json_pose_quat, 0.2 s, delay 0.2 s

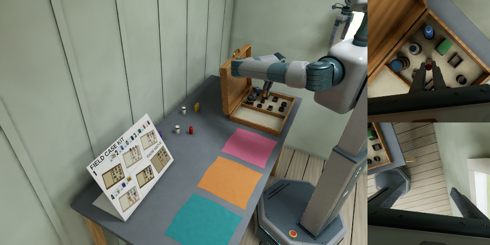R 404 -565 401, 0 0 -100, 0 -100 0, 128. L 540 -88 102, 20 -5 -98, -25 -97 -1, 17. Base. Camera -423 1299 1045, 64 -47 -61, -59 -81 0
{"right": {"position": [0.404, -0.565, 0.401], "rotation": [0.001, -1.000, 0.000, 0.001], "gripper": 0.128}, "left": {"position": [0.540, -0.088, 0.102], "rotation": [0.010, 0.987, -0.128, 0.101], "gripper": 0.017}, "base": [0.000, 0.000, 0.000]}

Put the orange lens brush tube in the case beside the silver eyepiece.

{"right": {"rotation": [0.000, -1.000, 0.000, 0.000]}, "left": {"position": [0.540, -0.089, 0.097], "rotation": [0.011, 0.986, -0.128, 0.103], "gripper": 0.012}}
